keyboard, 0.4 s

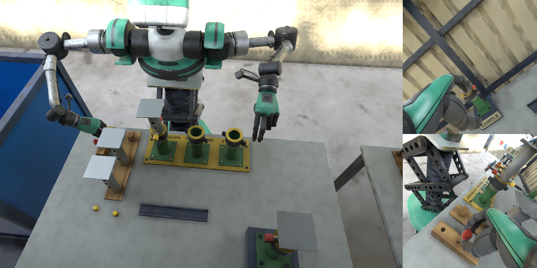R -501 956 707, -1 99 15, 100 0 4, 22, tips 15 28 125, 24 65 126, 6 66 125, -10 41 66, -21 39 59. L 180 681 495, -9 88 -47, 16 48 86, 66, tips 15 -6 124, 24 -88 125, 6 -88 125, -10 -40 66, -22 -39 59. Base. Camera 1074, -1 81 58, 100 1 0

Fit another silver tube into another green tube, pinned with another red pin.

R> x6 thumb -1 0 0 index 0 -1 0 middle 0 -5 0
